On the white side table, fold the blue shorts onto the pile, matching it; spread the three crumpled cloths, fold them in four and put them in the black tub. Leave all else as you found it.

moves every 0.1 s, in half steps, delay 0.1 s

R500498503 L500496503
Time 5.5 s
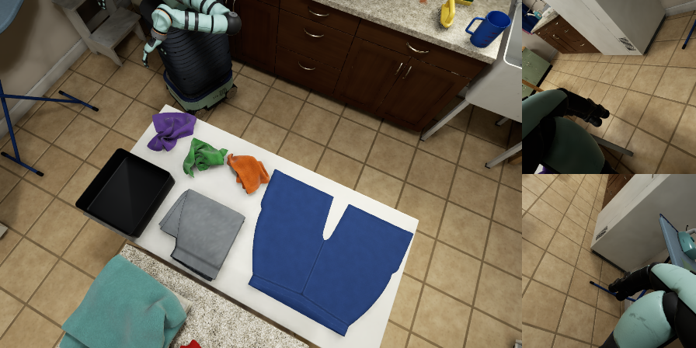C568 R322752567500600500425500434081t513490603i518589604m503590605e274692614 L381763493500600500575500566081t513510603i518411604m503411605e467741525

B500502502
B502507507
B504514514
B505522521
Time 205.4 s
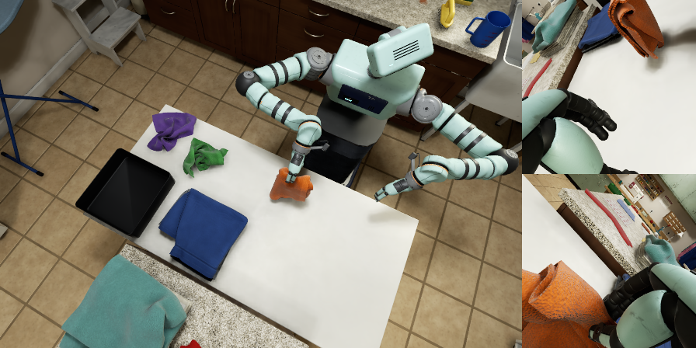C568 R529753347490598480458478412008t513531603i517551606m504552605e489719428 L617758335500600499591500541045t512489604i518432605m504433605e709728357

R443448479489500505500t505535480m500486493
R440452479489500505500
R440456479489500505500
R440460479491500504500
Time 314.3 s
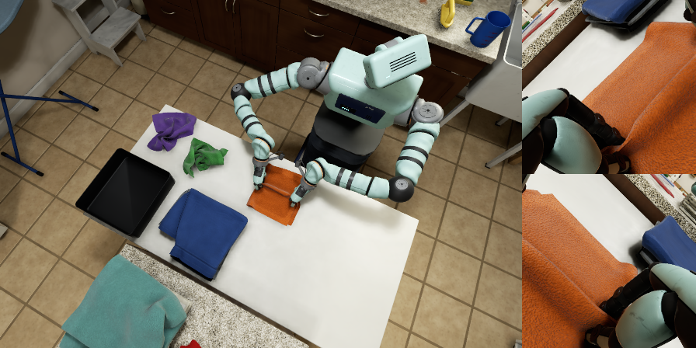C568 R504798356511599494465498407005t514526604i518543606m508545604e480765450 L537799341489599505552502586004t512474604i519458606m503456604e623738333

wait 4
R501488502 L505484496498498501500
R501470502498500501500 L506468498497498502500
R501456502497500502500i497472483 L504454499497500502500
R502446503495500504500 L504444502497500502500
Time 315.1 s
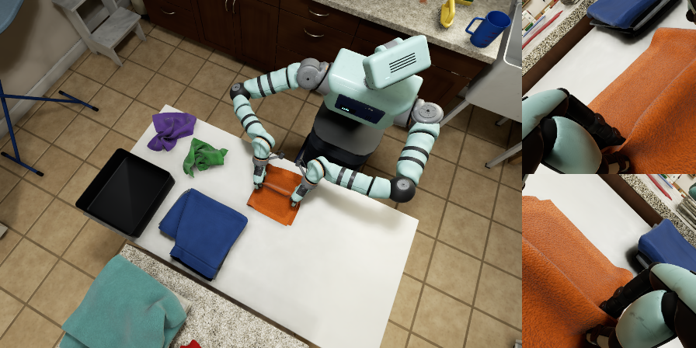C568 R504792356510599492465496407005t514526604i518543606m508545604e479763449 L537792340488599503551504586004t512473604i519458606m502456604e623735333

R502438503494500502500 L504438502495500504500
R502434503494500502500t504539478 L503436500494500502500
R501432502495500504500 L503434500494500502500
R502430499494500502500m497488494 L503432500495500504500e504458502
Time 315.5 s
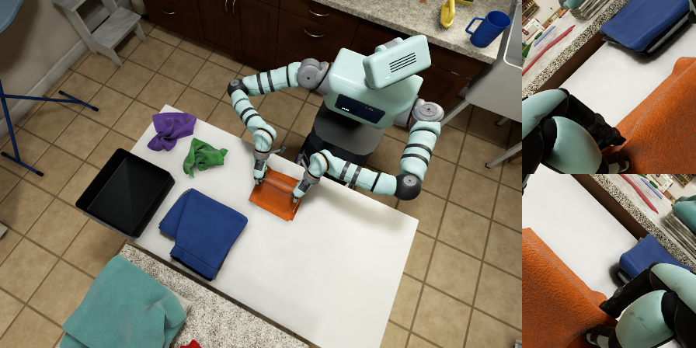C568 R504779356508599488464492407005t514526604i518543606m508545604e477756449 L537779340486599499551508586004t512473604i519457606m502456604e624727333

R500428497492500503500 L502432499494500505500e505458504
R500428497492500503500 L502430496492500506500
R499430496491500504500 L500430493492502506500
R497432492491500504500 L499434491492502503500
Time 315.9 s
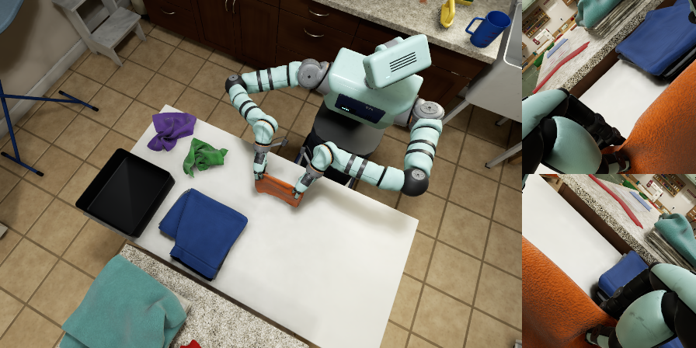C568 R503766355506598482464486408005t514527604i518543606m507545605e476748448 L536766339482598494551514585004t512473604i519457606m502456604e626718334

R495434489492500503500m497487493 L496436488492500503500
R495438486492500503500e499486481 L496438488492500506500
R495442486492500503500e500490480 L498442487492500506500m502512494
R496446488492500503500i496471483e502490479 L498446487494500505500
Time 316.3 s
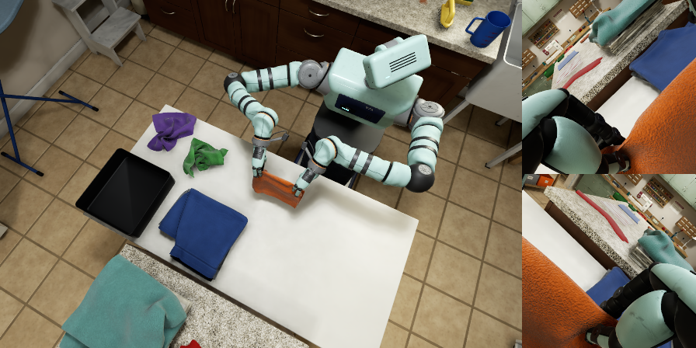C568 R502753352504597477465480409005t514527604i518543606m507546605e476743444 L535753336479597489550520584004t512473604i519457606m502456604e627712335

R496452488494500502500e502490482 L496452488495500504500
R497462490494500502500 L497462490495500504500
R499476496t504539478 L501476494
hold
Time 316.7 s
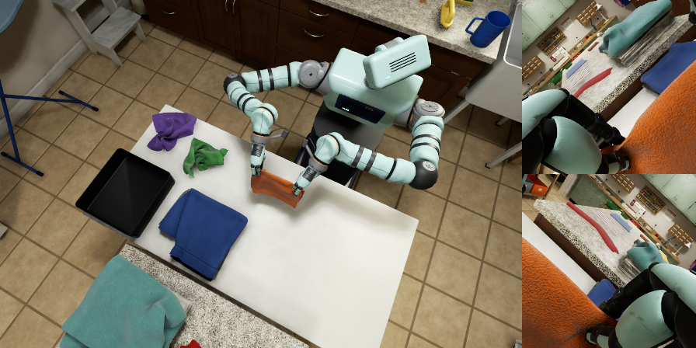C568 R501745349503596473465476409005t514527604i518543606m507546605e476741441 L534745334478596486550524583004t512473604i519457606m504456605e627709336

hold
hold
hold
hold
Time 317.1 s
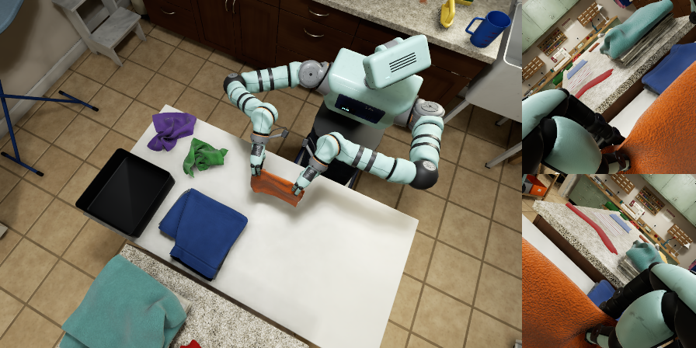C568 R501745349503596473465476409005t514527604i518543606m507546605e476741441 L534745334477596486550524583004t512473604i519457606m504456605e627709336

hold
B501498500
B502492500
B503484500
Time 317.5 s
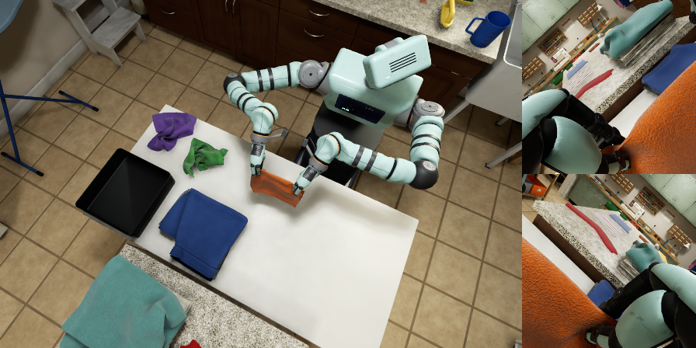C568 R500745349503596473465476409005t514527604i518543606m507546605e474741442 L533745334477596486550524583004t512473604i519457606m504456605e626709336

B505476500
B507469500
B508463500
R497498502 B509457501
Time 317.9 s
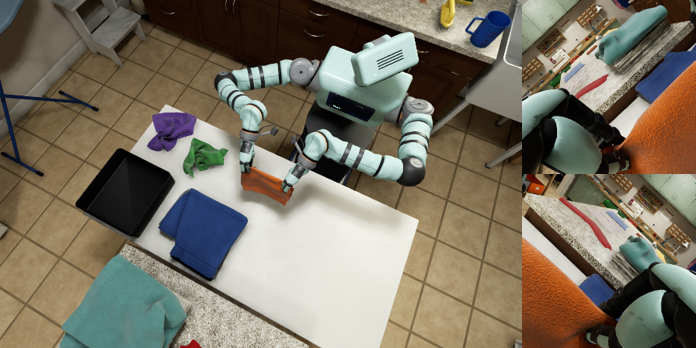C568 R487745353503596473465476409005t514527604i518543606m507546605e462741445 L520745337477596486550524583004t512473604i519457606m504456605e613709339

B510451501
B511446500
B512442500
B513438500
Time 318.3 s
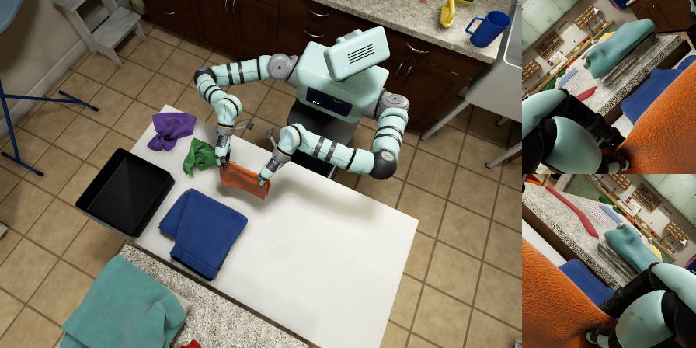C568 R464745358503596473465476409005t514527604i518543606m507546605e439741450 L497745343477596486549524584004t512473604i519457606m504456605e590709345

B514435500
B515432501
B515431501
B514431500
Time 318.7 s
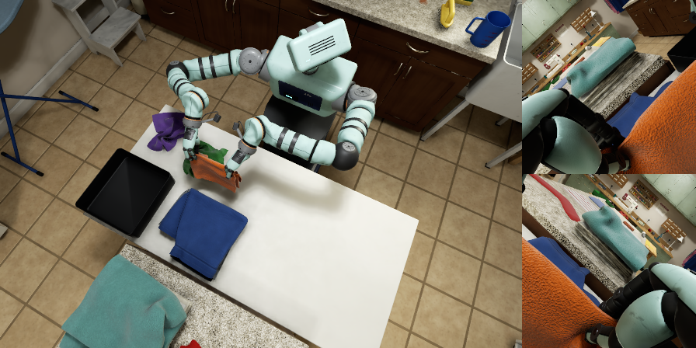C568 R434745365503596473465476409005t514527604i518543606m507546605e409741457 L467746350477596486549524584004t512473604i519457606m504456605e561709352

B514431500
B514432501
B514434501
B514437500
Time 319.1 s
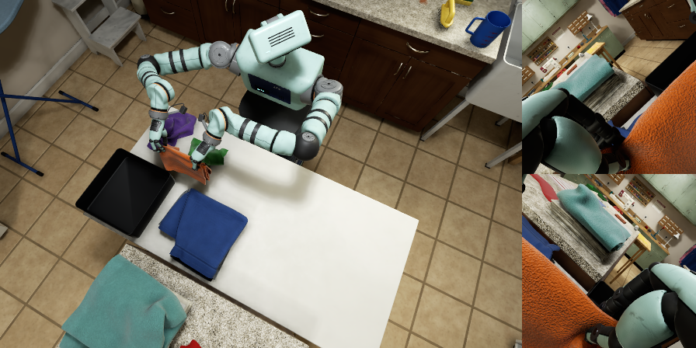C568 R405745373503596473465476409005t514527604i518543606m507546605e380741464 L438745357478596486549524584004t512473604i519457606m504456605e532709360

B513441500
B512445500
B510450500
B509456500
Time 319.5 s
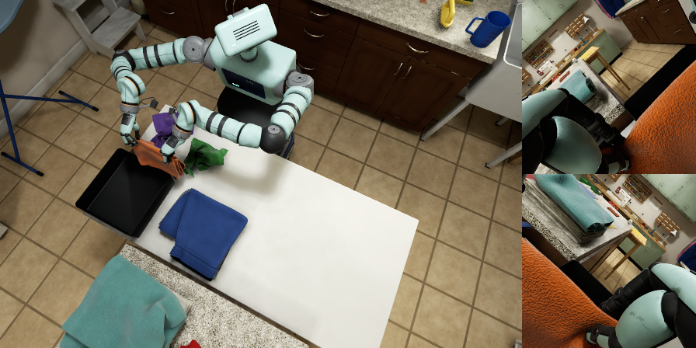C568 R378745379503596473465476409005t514527604i518543606m507546605e355741470 L411746363478596486549524584004t512473604i519457606m504456605e507709365

B508462500
B507468500
B505475501
B504483501
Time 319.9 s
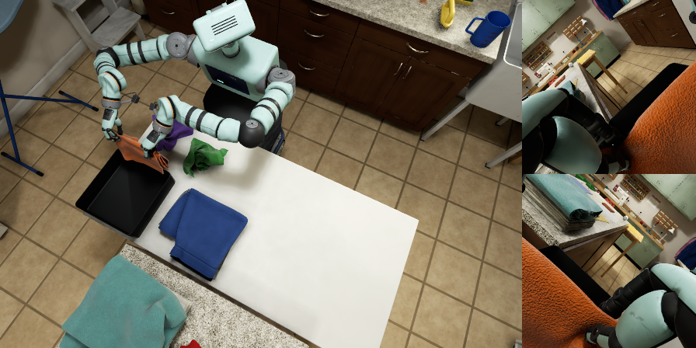C568 R365745382503596473465476409005t514527604i518543606m507546605e341741473 L398746366478596486549524584004t512473604i519457606m504456605e493709369

B502491500
hold
hold
hold
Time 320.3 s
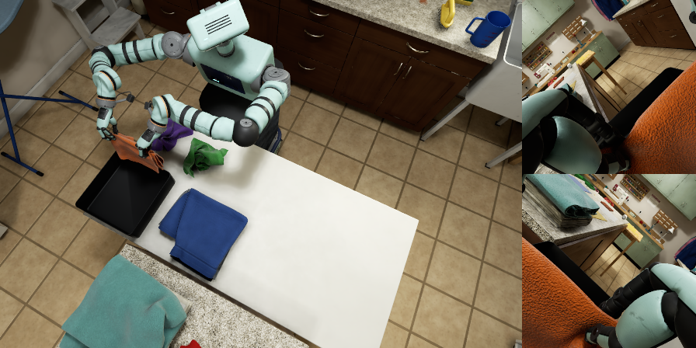C568 R364745382503596473466476409005t514527604i518543606m507546605e339741474 L398745367477596486549524584004t512473604i519457606m504456605e491709369

hold
hold
hold
hold
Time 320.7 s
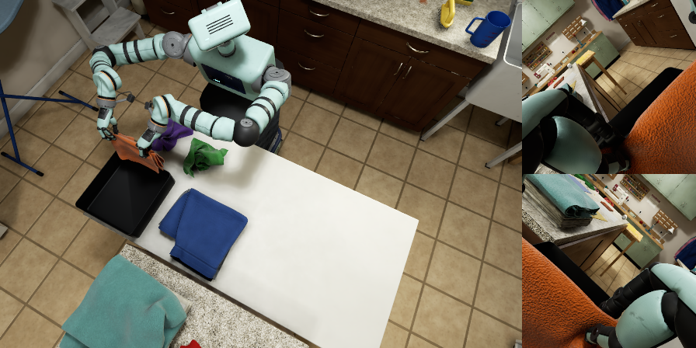C568 R364745382503596473465476409005t514527604i518543606m507546605e339741474 L397746367478596486549524584004t512473604i519457606m504456605e491709369

hold
R506496501
hold
hold
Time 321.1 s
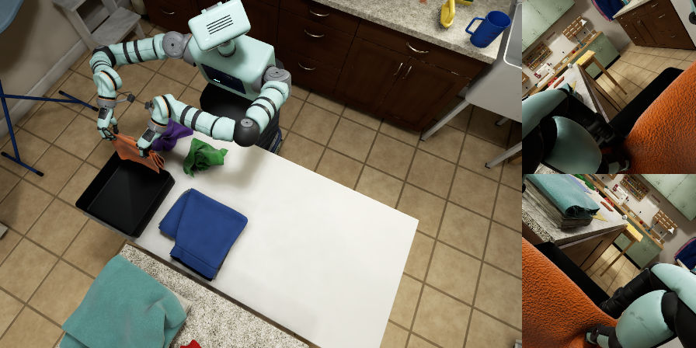C568 R364745382503596473465476409005t514527604i518543606m507546605e339741474 L397745367478596486549524584004t512473604i519457606m504456605e491709369

hold
hold
hold
hold
R493494487498500501500 L493496487498500501500
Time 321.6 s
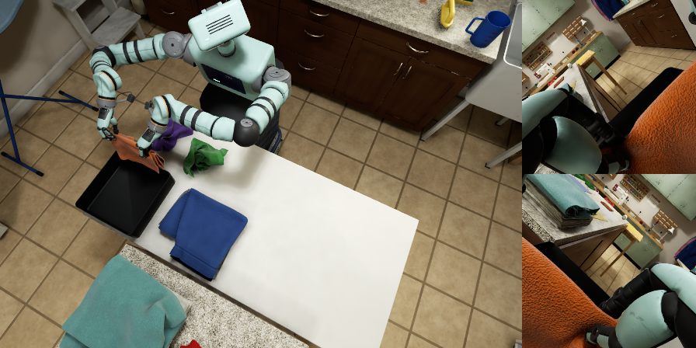C568 R364745382503596473465476409005t514527604i518543606m507546605e339741474 L397745366477596485549524584004t512473604i519457606m504456605e491709369

R483494473497500502500 L483494473497500502500
R476496463494500502500 L477494462495500504500
R472496458492500503500 L476494456494500505500
R472496454491500504500 L473494456492502506500
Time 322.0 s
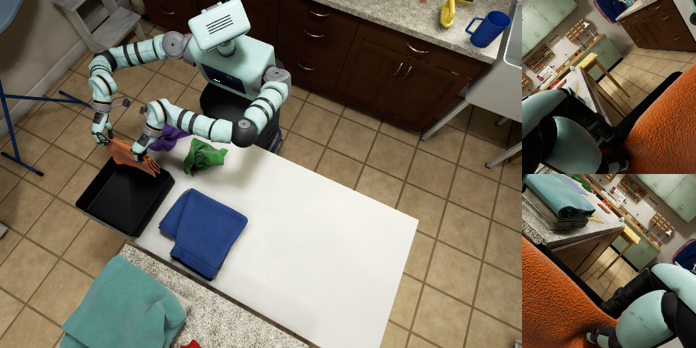C568 R359745374502595470466473410005t514527604i518543606m507546605e340743469 L392745359476596483548527583004t512473604i519457606m504455605e488712370

R470494452491500504500 L472494451491502504500
R471494449491500504500 L471496447491500504500
R469496446489500505500 L470496445490500507500
R469496443488500504500 L471498442490502507500t506462479
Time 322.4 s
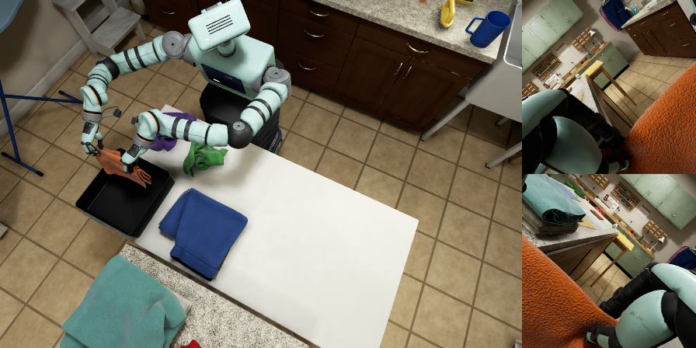C568 R352745363500594465467467412005t514527604i518543606m507546605e343747462 L385745347473594477548534581004t512472604i519457606m504455605e483716371

R471498439488500504500m497486492 L473498438489502508500
R471504437485498506500 L473502436487502509500
R471510437483498507500 L473510436485504511500e474526512
R472514441483498507500 L473516438485504511500e469526515
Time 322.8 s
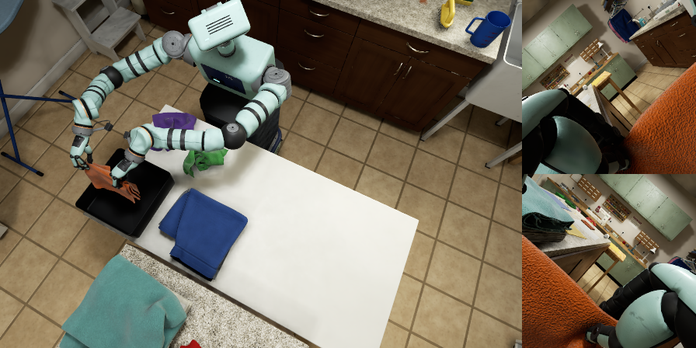C568 R344746348497590456469457415005t514527604i518544606m505546605e347750453 L377746333467590470547543577004t512472604i519456606m504455605e478720373

R475520444483498507500t504539478 L476520443484502509500
R479524454483498507500 L480524452484502509500
R483526463485498506500 L486528461485504511500t506462479
R487532472486498505500 L491534470487504509500m500514492
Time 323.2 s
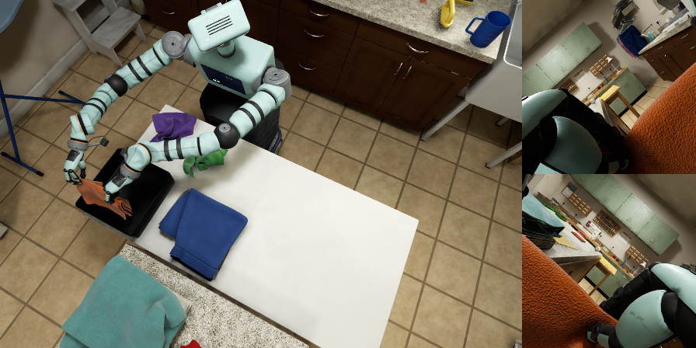C568 R338753336494584446473446420004t515528604i518544606m505546606e351754448 L371753321461583462546554570004t512471604i519456606m504454606e472727376

R492538479486498505500 L494540477490502507500
R494542485488498504500 L497542485492502506500i494531481
R495538489491498501500 L499538491492502506500
R499520496i495470482 L502522496
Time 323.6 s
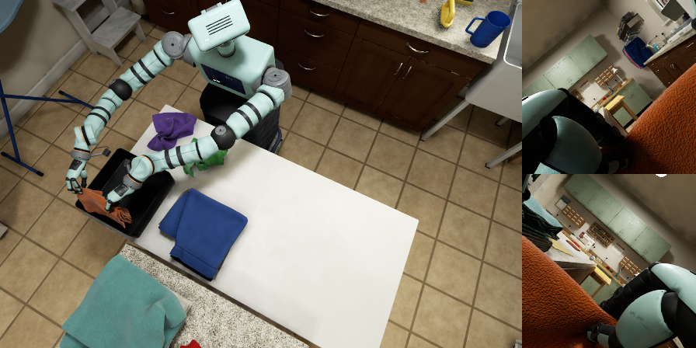C568 R337761333494580440475441423004t515528604i518544606m505546606e353760447 L369761317457580458545559567004t512471604i519456606m506454606e469734378

R503504500497500502500
hold
hold
R504494502
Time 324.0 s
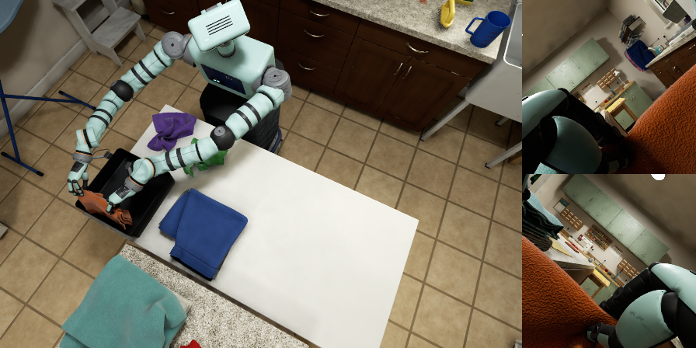C568 R337762332493579439475440424004t515528604i518544606m505546606e353761448 L369762317457579457545560567004t513471604i519456606m506454606e468735379

hold
hold
hold
L508494504
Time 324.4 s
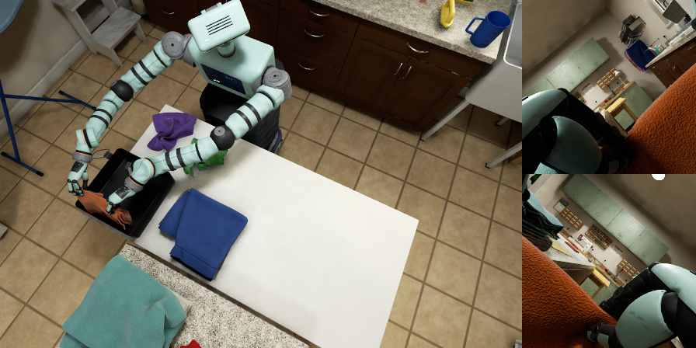C568 R337762332493579439475440424004t515528604i518544606m505546606e353761447 L369762317457580457545560567004t513471604i519456606m506454606e468735379

R505494504 L509494506
hold
hold
L507496503
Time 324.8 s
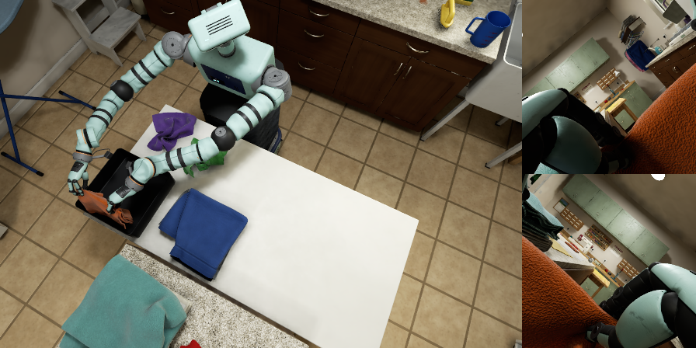C568 R337762332493579439475440424004t515528604i518544606m505546606e353761448 L370762317457579457545560567004t513471604i519456606m506454606e469735378

hold
hold
hold
hold
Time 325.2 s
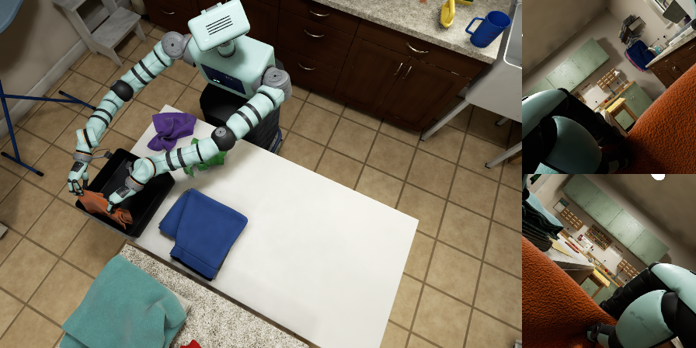C568 R337762332493579439475440424004t515528604i518544606m505546606e353761448 L370762317457580457545560567004t513471604i519456606m506454606e469735378

R506516508502500499500 L509516509502500499500
R512534516506500498500 L512534516503500498500
R516536528510500497500 L518538529508500494500e515510489
R521530539512502496500 L525530541511498492500
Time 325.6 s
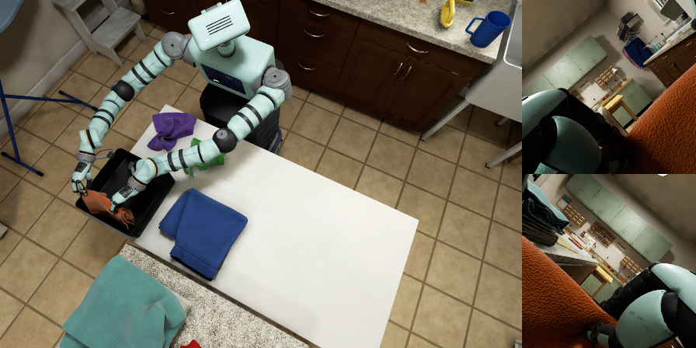C568 R338768336494582443474444421004t515528604i518544606m505546606e353764450 L371768320459582460546557569004t512471604i519456606m506455606e472737376

R529526553517502493500 L530524555516498491500
R533526563521502492500 L533526563519498489500
R533530563524502492500 L533530563522496486500
R531536559526502491500 L531536559524496485500t506462478e511500492
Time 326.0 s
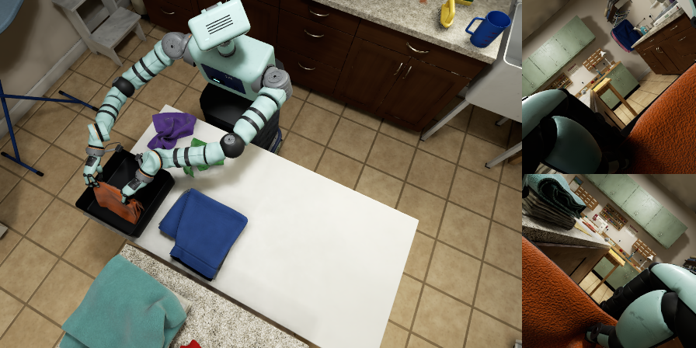C568 R345775348498590456470457415005t514527604i518544606m505545605e350767459 L378775333467589470548543576004t512472604i519456606m506455605e478737372

R528544552526502491500 L528544552524498485500
R524548547526504491500 L524548547522498486500
R522548541524502492500 L523548542521498488500
R520546538521502492500 L520544538518498487500
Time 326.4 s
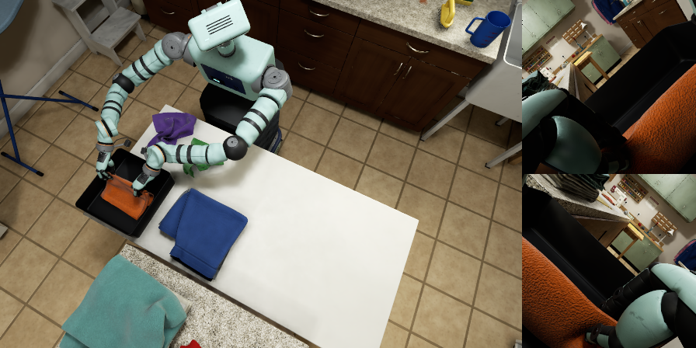C568 R350786359503596472466475409005t514527605i518543606m505545605e349769464 L383786344476596485550525583004t512473604i519457606m506455605e480739371

R517540534517500493500 L519540533516500488500i494529482
R516530528514500495500 L516530528514500492500
R510516517510500497500 L510514517
L507502507503500498500t507460477
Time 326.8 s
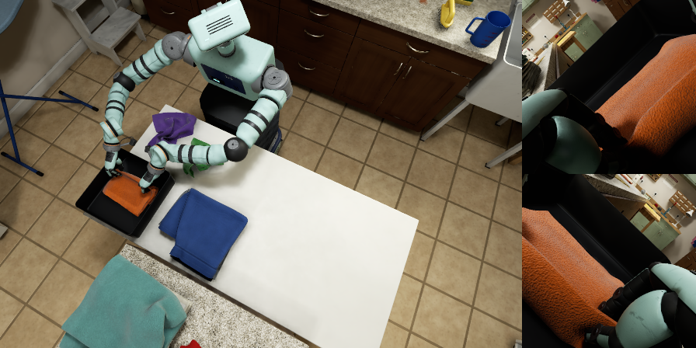C568 R353794365506598482465486408005t514526605i518542606m505544604e348770466 L386794350482598494550515585004t512473604i519458606m506456605e480742371

L504498502
hold
hold
R500486497494500502500 L502486496495500504500
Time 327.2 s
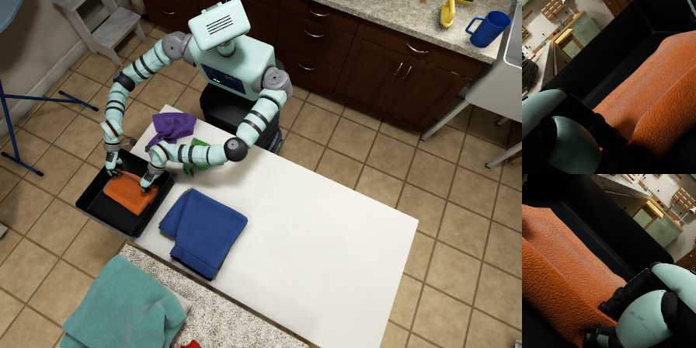C568 R353794365506598482465486408005t514526605i518542606m505544604e348770466 L386793350483598494550514585004t512473604i519458606m506456605e480742371

R498476494488500504500 L500476493490500507500
R498470494485500506500 L500470493484502509500
R498468494481500508500 L500468493483500510500
R499470496479500508500 L501470494481500511500e505492496
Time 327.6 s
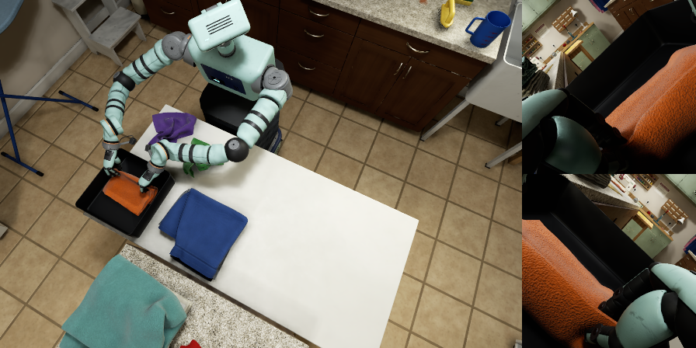C568 R352789363502596472465475410005t514526605i518543606m505545605e348770468 L385788348477596484550525583004t512473604i519458606m506456605e481741370

R500472497479500508500 L502472496481500511500e505494496
R503476500479500508500 L503476500481500511500e508500497
R502480503479500508500 L505480504481500514500
R504482505479500508500m500486492 L505482504481500511500
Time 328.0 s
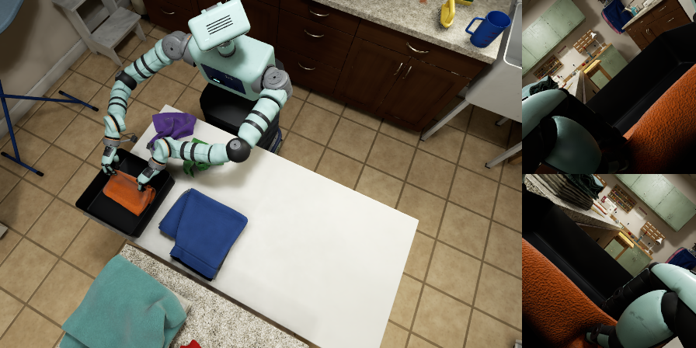C568 R351784362497590457467459415004t514527604i519543606m505545605e349773472 L385784347468590471546542578004t512472604i519457606m506455605e483741369

R504484505481500508500 L505484504483500510500
R504488505483500507500m500486492 L505488504484500509500
R504490505485500506500t504540477 L506492505486500508500
hold
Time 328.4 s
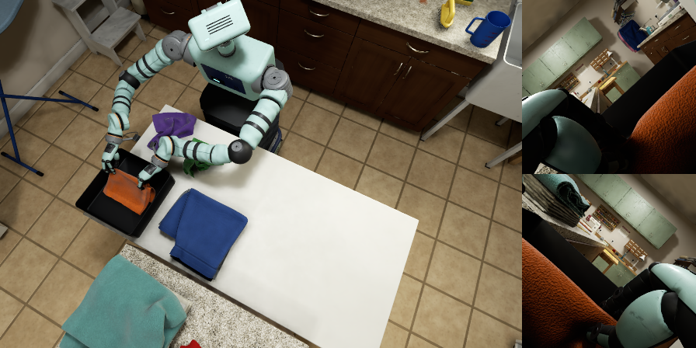C568 R351781363493584446470447421004t515528604i519544606m503545605e351778475 L385781347463584460543553573003t512472604i519457606m506455606e484743369

hold
Lt506461478
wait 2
R503498500501500502500 L502500499502500499500
R504502499506502501500 L502504496506500498500
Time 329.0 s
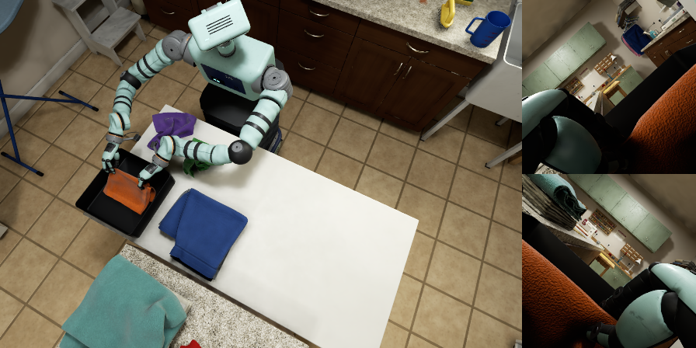C568 R351781363492584446470446421004t515528604i519544606m504545605e351778475 L385782347463584460543553573003t512472604i519457606m506454606e484743369

R503504498507504500500 L502504496508500497500
R504504495508506501500 L503506493506500495500
R501506492510506500500 L500508493508498494500
R499508491512506499500 L497512490508498494500
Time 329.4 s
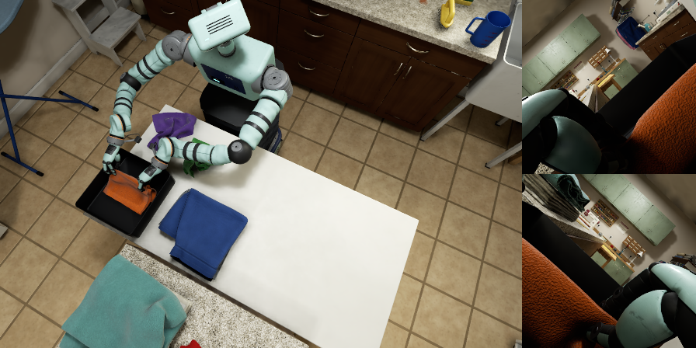C568 R351784361490587452466452419004t515528604i519544606m504545605e351778472 L384784346466588465544547576004t512472604i519457606m506455606e483743369

R499512488512506499500 L498514487508500494500
R498514487511506502500 L498514487510500493500e486494508
R497514485513506501500 L497514485510498493500
R495516484513506501500 L495518484508498494500
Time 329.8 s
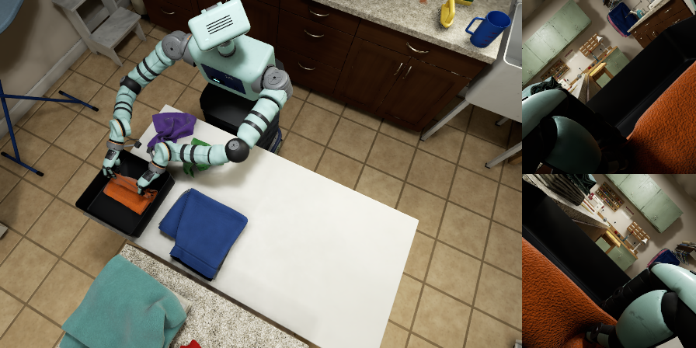C568 R350788358488591461462460417004t514527605i519544606m504545605e353777466 L383788342472591471546539580004t512472604i519457606m506455606e481742371

R494520482510504500500 L493524480508500497500
R490524480506502498500 L492524476
R490524475503500498500 L491520477502500499500
R488522474503500500500 L490516475502500499500
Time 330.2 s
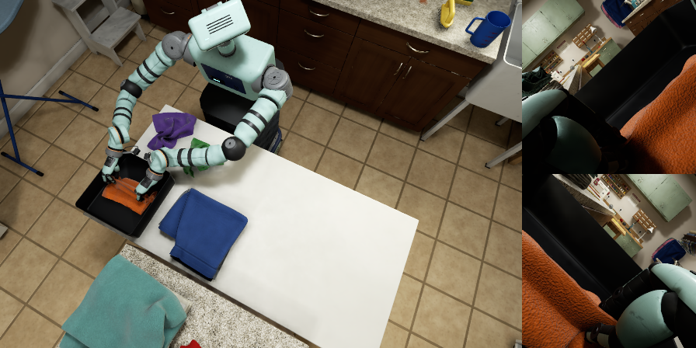C568 R348793354489594466460465415004t514527605i519543606m504544605e355776461 L381793338473593475547535581004t512472604i519457606m506455606e477744373

R487514472 L491510474
R486512471 L491508470
R485510469 L488510469
R484510472 L489510471497500500500
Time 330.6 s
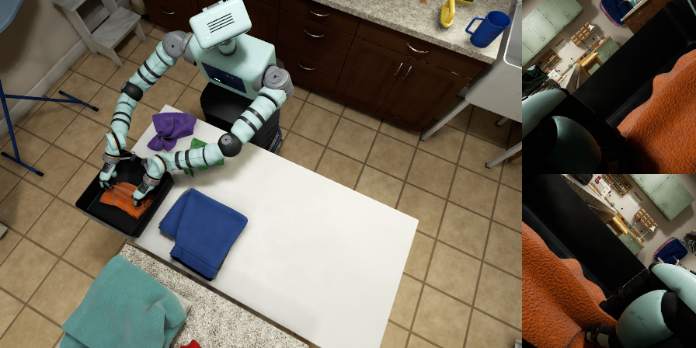C568 R345794347489594467461465415004t514527605i519543606m504544605e357775455 L378794332473593476547535581003t512472604i519457606m506455606e472746377

R486508473498500501500 L490508473
R488508477 L491508477
R492508486 L497508485498500501500
R495508494 L500508493
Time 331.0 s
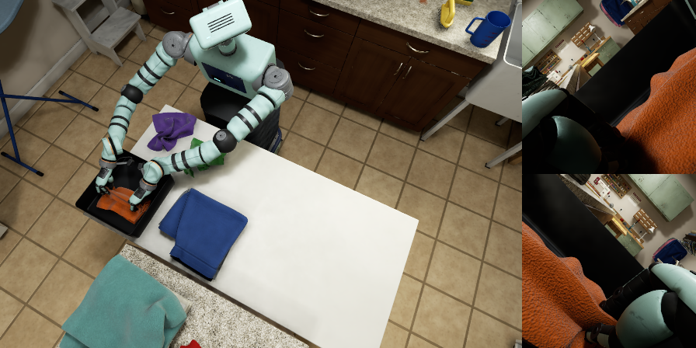C568 R343794343489593466461464415004t514527605i519543606m504545605e358773451 L376794328473593475547535581003t512472604i519457606m506455606e468746381

hold
R499508498
R500506500 L502506499
R502492506498500501500 L506492505497500500500
R505476514497500502500 L509476513496500501500
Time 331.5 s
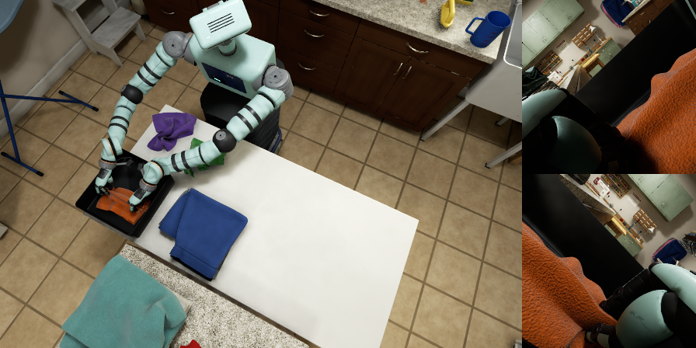C568 R344794344489593465461464416004t514527605i519543606m504544605e358773452 L376793329473593474547536581003t512472604i519457606m506455606e469746379

R508460519495500504500 L511460519495500504500e526474474
R511444522494500505500 L512444521494500505500e524468475
R510436517494500505500 L512434516492500506500e517470483
R506434508491500504500 L509434509492502506500
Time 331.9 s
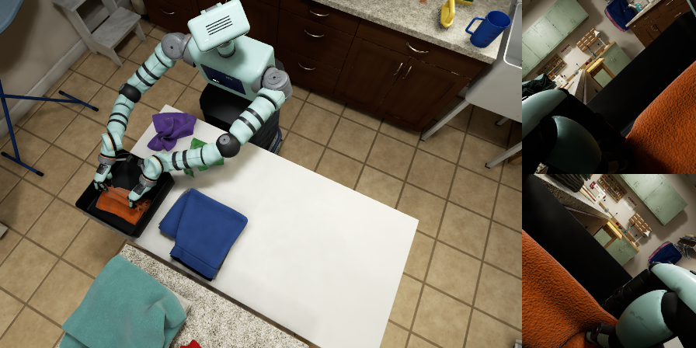C568 R345786347486592462461460417004t514527605i519543606m504545605e355772455 L378785331471591471546540579004t512472604i519457606m506455606e475740374

R502434499491498504500 L504436499491502504500
R499438496491498504500 L501440494491502504500
R497438492489500505500 L499438491490504507500
R496442488489500505500 L497442490490504507500
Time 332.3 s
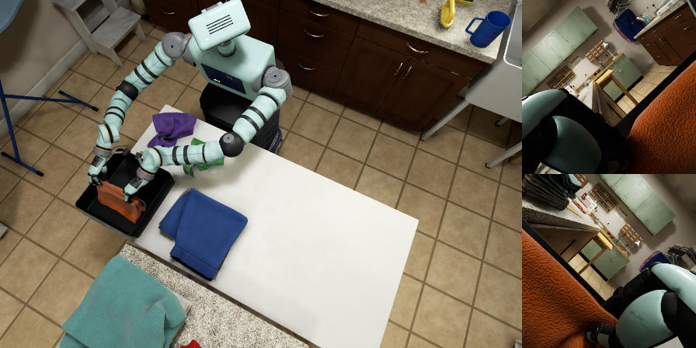C568 R344772346484588456463453420004t514527604i519544606m504545605e353768454 L377772331467588465545547576003t512472604i519457606m506455606e477734372

R495450486491500504500 L498448487492502506500e497478502
R495458486492498503500 L498458487494502505500
R499474491 L500474493
R502488499498500501500
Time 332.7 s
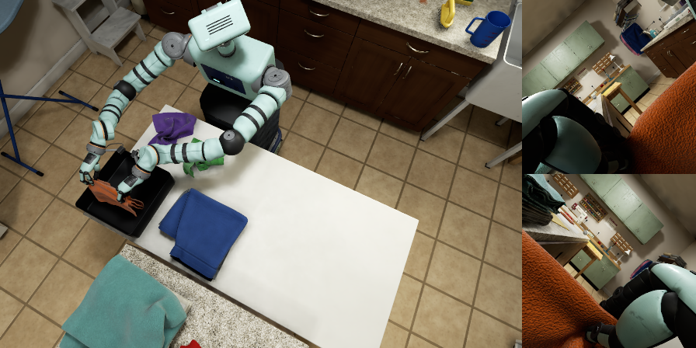C568 R343762343482585451465448422004t514528604i519544606m504545606e353765451 L376762327463585461545553572003t512472604i519457606m506454606e477730372

Rm500486492
hold
hold
hold
